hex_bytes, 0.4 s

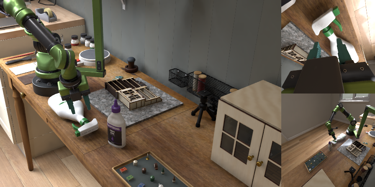R -204 613 1031, 10 95 30, -95 18 -24, 44. Camera 712, 0 48 88, 100 -1 0

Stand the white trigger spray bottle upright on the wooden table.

6D87E38B66379C255787F
